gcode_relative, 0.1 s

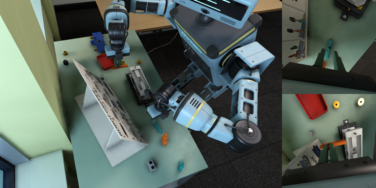R 527 -107 137, -1 0 -100, -99 16 1, 7. L 468 221 61, 0 -1 -100, -100 -7 0, 26. Base. Camera 801 544 874, -33 -48 -81, -89 46 9

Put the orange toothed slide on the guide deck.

T1 G91 G1 X-7.6 Y10.5 Z1.8 A0.1 B0.1 C8.1 S0.0
